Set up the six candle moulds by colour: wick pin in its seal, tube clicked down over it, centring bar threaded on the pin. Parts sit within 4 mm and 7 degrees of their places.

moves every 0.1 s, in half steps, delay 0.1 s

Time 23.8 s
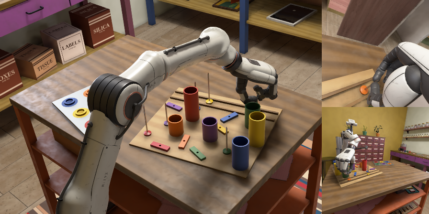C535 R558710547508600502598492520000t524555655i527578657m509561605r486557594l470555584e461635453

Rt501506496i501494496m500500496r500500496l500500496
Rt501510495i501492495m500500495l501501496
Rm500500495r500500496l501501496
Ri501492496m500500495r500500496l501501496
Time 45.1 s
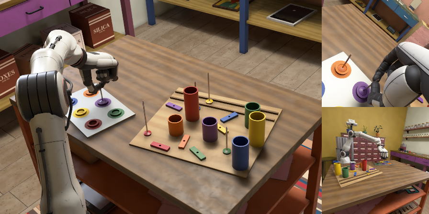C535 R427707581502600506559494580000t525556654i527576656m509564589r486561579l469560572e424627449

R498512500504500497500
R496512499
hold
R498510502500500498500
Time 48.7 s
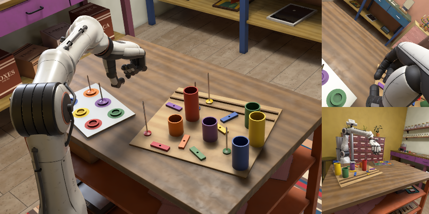C535 R455689559504600508559491580004t524549654i525585656m509562605r486557593l470555585e431618424

R582504440
R580506440
R581506442
R583508442
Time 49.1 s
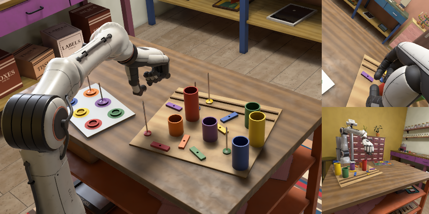C535 R475689543504600508559491581004t524549654i525585656m509562605r486557593l470555585e430617411

R582508440498500498500
R580508440
R581506442
R581508442498502498500
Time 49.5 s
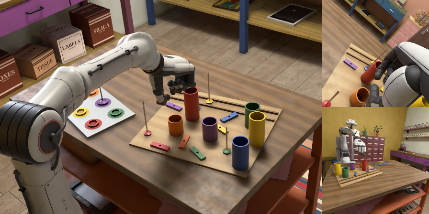C535 R491690531504600508558491581004t524549654i525585656m509562605r486557593l470555585e428617407

R582508440
R580510440
R581510442
R579510444
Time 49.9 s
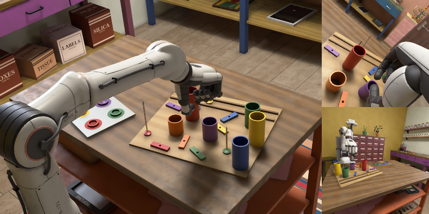C535 R512692515504600508559492581004t524549654i525585656m509562605r486557593l470555585e427617406

R574510448
R561510456
R542510472
R524512485
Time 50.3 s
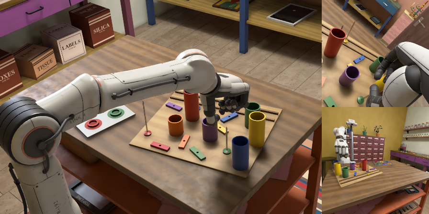C535 R525693505504600508559492581004t524549654i525585656m509562605r486557593l470555585e428617408

R509508496
R500504502498500498500
hold
hold
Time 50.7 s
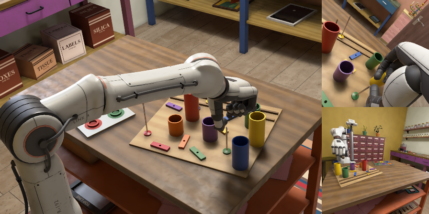C535 R529694502504600507559492581004t524549654i525585656m509562605r486557593l470555585e429617409

R501514504
R501528504
R501544504
R498550502
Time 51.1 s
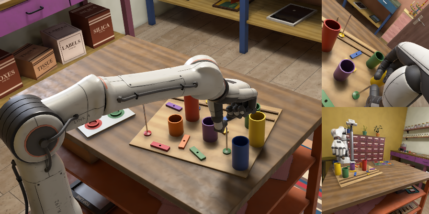C535 R529697503505600507559492581004t524549654i525585656m509562605r486557593l470555585e429617409

R498542502
R501528504
R501514504
hold
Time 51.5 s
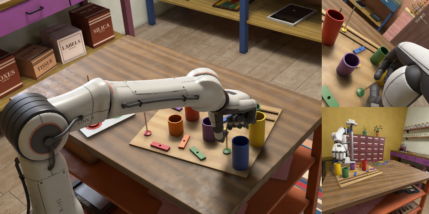C535 R529705503505600507559492581004t524549654i525585656m509562605r486557593l470555585e431617411

hold
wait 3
Rt500505500i500495500
hold
hold
